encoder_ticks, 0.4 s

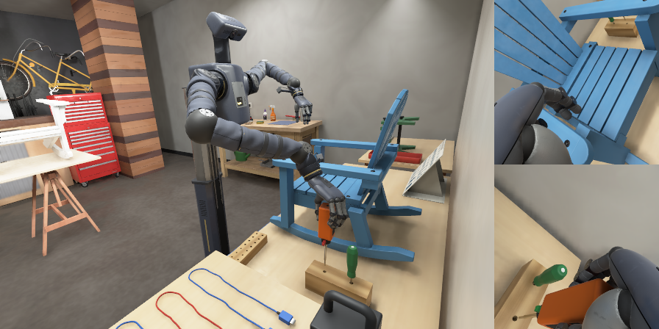R joints 53 59 -80 96 29 -62 72, 549 -373 263, -6 -12 -99, 94 -33 -2, 37, tips 15 18 125, 20 69 125, 4 71 125, -13 69 122, -28 66 109. L joints 12 109 -26 139 100 -31 -11, 352 275 474, 0 0 -100, -67 74 0, 73, tips 15 -3 125, 23 -90 126, 6 -91 125, -10 -40 66, -22 -40 59. Torso joints 884. Base. Camera 593 -1061 664, -38 87 -30, 92 38 -7
2650,2716,1134,3137,2377,1346,2872,37,15,18,125,20,69,125,4,71,125,-13,69,122,-28,66,109,2189,3290,1751,3630,3188,1696,1923,73,15,-3,125,23,-90,126,6,-91,125,-10,-40,66,-22,-40,59,884,0,0,2048

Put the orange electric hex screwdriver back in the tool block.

2646,2701,1109,3109,2361,1371,2892,22,13,48,117,20,57,122,4,61,122,-12,63,120,-28,66,109,2192,3292,1747,3631,3189,1698,1921,73,15,-2,125,23,-90,126,6,-91,125,-10,-41,66,-21,-39,59,884,0,0,2048
